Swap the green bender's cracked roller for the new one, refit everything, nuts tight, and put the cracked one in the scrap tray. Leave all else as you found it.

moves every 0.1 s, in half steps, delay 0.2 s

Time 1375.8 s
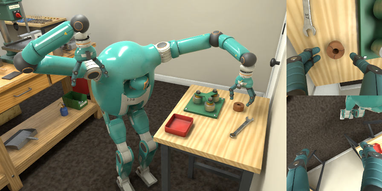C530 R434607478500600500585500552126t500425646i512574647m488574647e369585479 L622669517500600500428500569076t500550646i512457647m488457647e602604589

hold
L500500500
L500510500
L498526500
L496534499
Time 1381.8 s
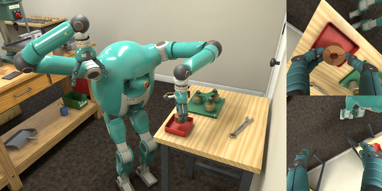C530 R435607478500600500585500552126t500425646i512574647m488574647e369584479 L534665482500600500489500599046t500532645i512469646m488469646e584602539

L496510503
L493526503
L494538503m500522494
L498540500
L500530500
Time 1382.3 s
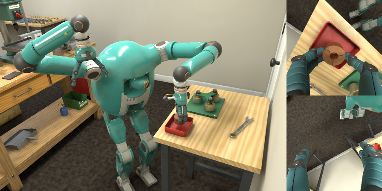C530 R435607478500600500585500552126t500425646i512574647m488574647e369584479 L534668483500600500489500599046t500532645i512469646m488469646e584604538

L500520502e500504498
L500508500
hold
L500498500
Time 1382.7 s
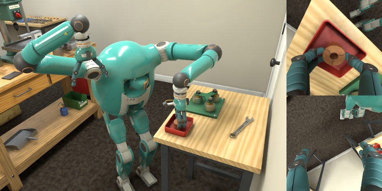C530 R435607478500600500585500552126t500425646i512574647m488574647e369585479 L533676483500600500489500599046t500532645i512469646m488469646e584607538

hold
L500500500t500479495i500517496m500516496
Lt500493499i500506499m500506499
Lt500501500i500499500m500499500
Lt500502500i500498500m500498500
Lt500503500i500497500m500497500
Lt500503500i500496500m500496500
Lt500507500i500493500m500492500
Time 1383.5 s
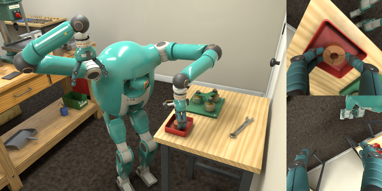C530 R435607478500600500585500552126t500425646i512574647m488574647e369585479 L533676483500600500489500599052t500535645i512466646m488467646e584607538

Lt500505500m500494500
Li500496500
hold
L500498502
L500486500
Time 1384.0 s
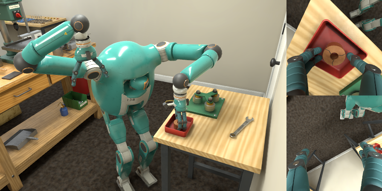C530 R435607478500600500585500552126t500425646i512574647m488574647e369585479 L533676483500600500489500599064t500541645i512460646m488460646e584607538

L500472500
L500466500
L498468500
L500480500
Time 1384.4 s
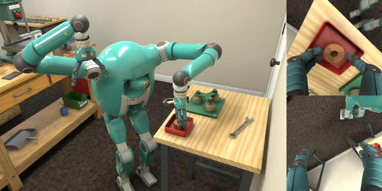C530 R435607478500600500585500552126t500425646i512574647m488574647e369585479 L533672483500600500489500599064t500541645i512460646m488460646e584606538

hold
hold
hold
L498484500t500508500i500492500m500491500
L498466500t500517500i500483500m500483500
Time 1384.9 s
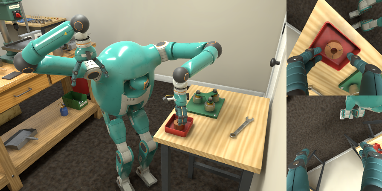C530 R435607478500600500585500552126t500425646i512574647m488574647e369585479 L533669483500600500489500599064t500541645i512460646m488460646e584604539

L500442500t500522500i500476500m500476500
L505426505t500526500i500473500m500474500
L513418514i500482500e505458524
L521418526t500509500i500490499m500490499e511456537
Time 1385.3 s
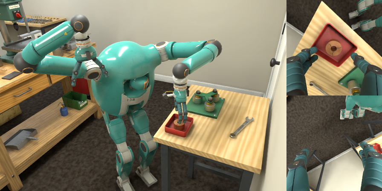C530 R435607478500600500585500552126t500425646i512574647m488574647e369585479 L533662483500600500489500599093t500556646i512445647m488445647e583601539

L530424537t500505500e517462544
L537440542502500502500t500502500i500499500e521476547
L531452535m500499500
L521472524
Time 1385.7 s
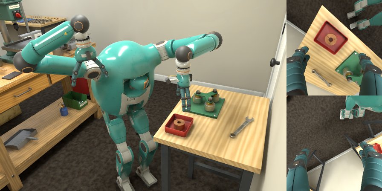C530 R434607478499600500585500552126t500425646i512574647m488574647e369585479 L538645488500600499489501599126t500574646i512427647m488427646e586592546

L511486512
hold
hold
hold
